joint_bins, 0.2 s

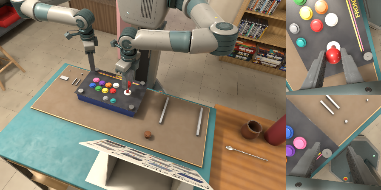R joints 81 38 -84 130 -95 95 -36, 456 -144 111, 0 0 -100, -80 -59 0, 60. L joints 98 30 -101 113 -86 81 161, 535 96 132, 0 -1 -100, -98 19 0, 33. Torso joints 709. Base. Camera 1128 320 825, -62 -15 -77, -32 94 8

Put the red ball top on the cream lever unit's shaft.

128 128 128 128 128 128 128 120 126 128 127 128 126 127 128 0 128 128 128 128
